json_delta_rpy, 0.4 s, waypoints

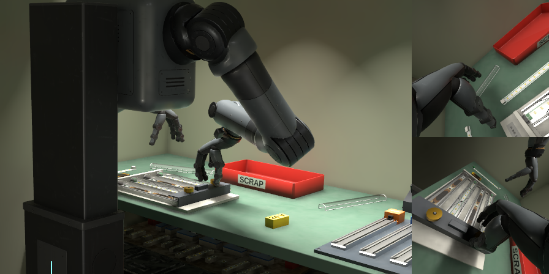R 427 73 924, 0 0 -100, 9 100 0, 43, tips 20 17 124, 26 76 125, 6 76 125, -13 40 67. L 539 361 987, 1 -1 -100, -100 10 -1, 96, tips 17 13 122, 29 -106 123, 6 -107 125, -18 -107 121. Base. Camera -889 -1034 1331, 75 64 -16, 65 -76 2

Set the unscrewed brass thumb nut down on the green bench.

{"right": {"position": {"x": 4.3, "y": -14.9, "z": -2.1}, "rotation": {"roll": 0.0, "pitch": 0.0, "yaw": -3.0}, "thumb": {"thumb_x": -3.1, "thumb_y": 0.1, "thumb_z": -0.3}, "index": {"index_x": 0.0, "index_y": -0.7, "index_z": 0.0}, "middle": {"middle_x": 0.0, "middle_y": 0.1, "middle_z": -0.1}, "ring": {"ring_x": 0.0, "ring_y": 0.0, "ring_z": 0.1}}, "left": {"position": {"x": 0.5, "y": 1.5, "z": -1.1}, "rotation": {"roll": -0.1, "pitch": 0.1, "yaw": 0.0}, "thumb": {"thumb_x": 0.0, "thumb_y": -0.1, "thumb_z": 0.0}, "middle": {"middle_x": 0.0, "middle_y": 0.3, "middle_z": 0.1}}, "base": {"forward": 0.1, "left": 0.0, "turn_left": 0.0}}
